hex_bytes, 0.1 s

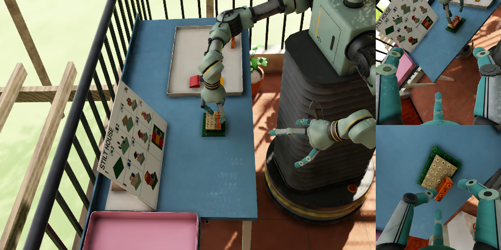R -3 1232 1124, 2 100 0, 100 -2 -7, 62, tips 0 -12 147, 46 26 147, -45 26 147. L 232 1053 821, -68 64 36, 49 2 87, 142, tips 0 82 147, 71 -41 147, -71 -41 147. Base. Camera 1332, -7 76 65, 100 9 0

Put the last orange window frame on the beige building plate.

84C7FE7C5800800800912800800800800800800800800800800800800800800800000800800800800800800800800800800800800
